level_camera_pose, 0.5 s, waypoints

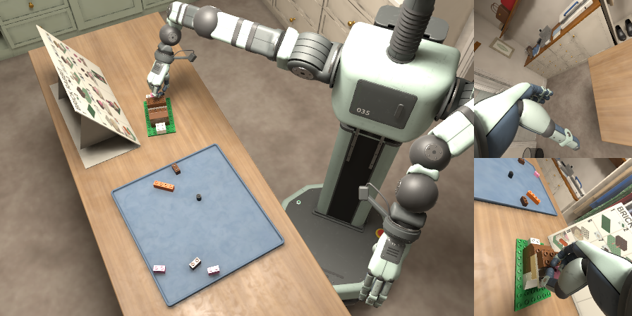R -248 1186 1102, 2 100 0, -55 1 -84, 0, tips 15 31 89, 16 48 90, 5 36 59, -8 34 52. L 267 890 346, 0 100 0, 41 0 91, 81, tips 13 10 103, 18 -89 104, 3 -89 105, -11 -90 102. Base. Camera 1280, 0 82 58, 100 0 0
R438797526502600500445501416000t500500500i500500500m500500500r500500500 L567722336500600500541500591081t500500500i500500500m500500500r500500500 B500500500

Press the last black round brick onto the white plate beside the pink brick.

R460797487501600500410501457011t500493501i499507501m500500502r500499503
